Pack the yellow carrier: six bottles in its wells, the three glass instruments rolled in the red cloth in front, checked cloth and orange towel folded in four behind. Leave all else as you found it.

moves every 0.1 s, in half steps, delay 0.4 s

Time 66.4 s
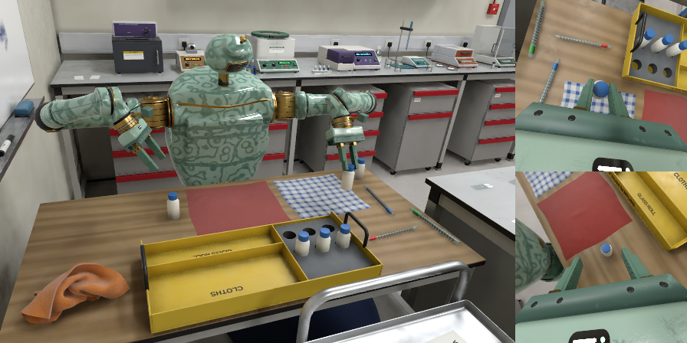C526 R437620497557582498497500400071e346600533 L579625511518582446405499468026e610596601

L457512429
L468516434
L477514444
L486510460
L491506473
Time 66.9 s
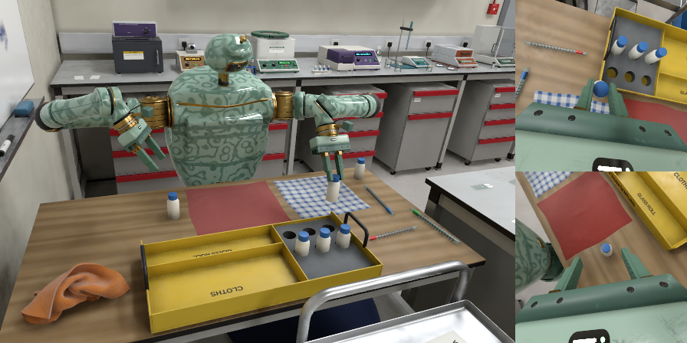C526 R437620497557582498497500400071e346599533 L564626493518582446405499468026e606592576

L495502487500500500500
hold
L501498502
hold
hold
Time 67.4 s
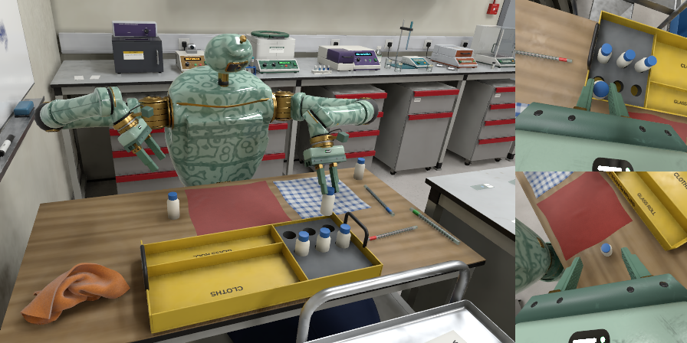C526 R437620497557582498497500400071e346599533 L559629481518582445405499468026e600593563

hold
hold
L501498502
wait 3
L502504493
L506510484
L508516475499502498500
L509520471
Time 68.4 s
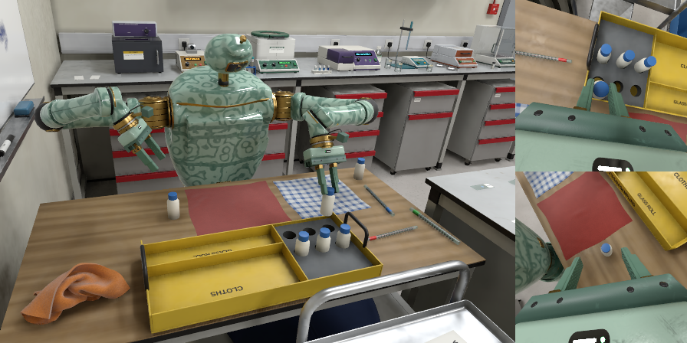C526 R437620497557582499497500400071e346599533 L559629481518582446405499468026e600593563

L507524480
L502524491500500500497
L500520500
L500514500
hold
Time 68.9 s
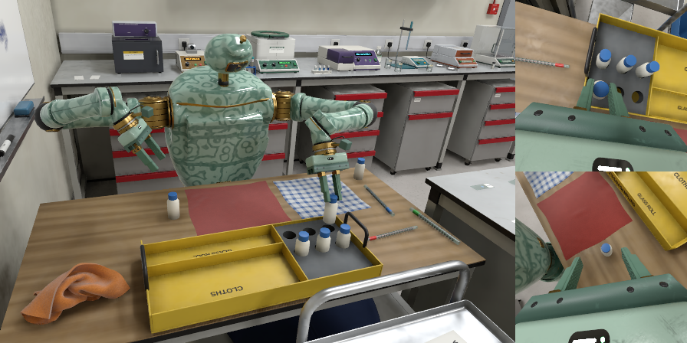C526 R437620497557582499497500400071e346599533 L560633475518582445405500469026e599595560

hold
hold
L501502502
L501506502
L501510502
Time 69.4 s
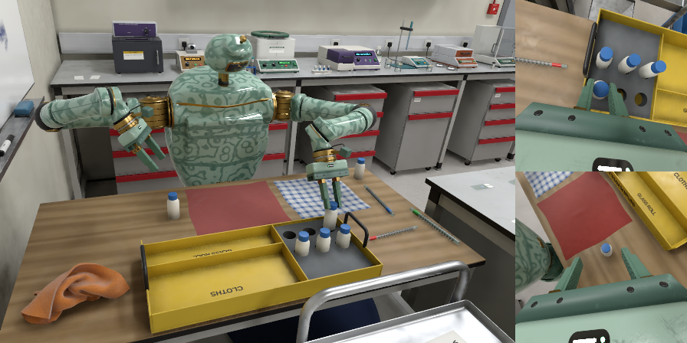C526 R437620497557582499497500400071e346599533 L561637474518582446405500469026e598597560

L498510501
L498510501
L500510500e500496500
L501510502e500498500
L501508502
L501510502
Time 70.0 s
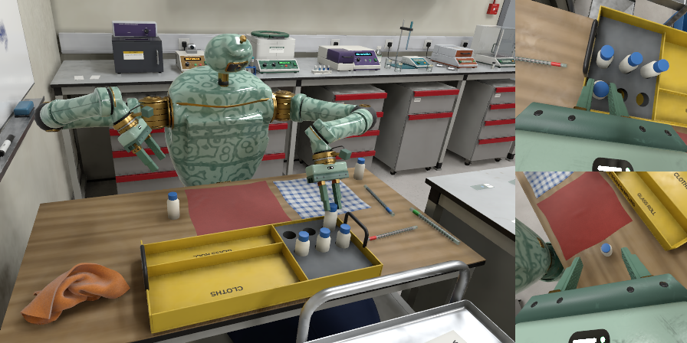C526 R437620497557582499497500400071e346599533 L561639474518582446405500469026e598598560

L501510502
L499510502
L500510500
L500510500
L500510500
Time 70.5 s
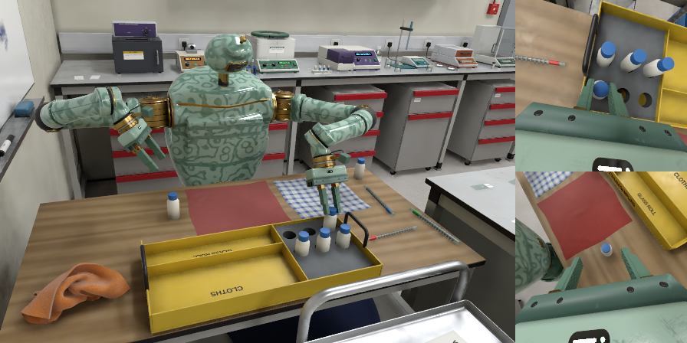C526 R437620497557582499497500400071e346600533 L561642474518582445405500469026e599599560

L501512502500498500500
L501498502500500500500
hold
hold
hold
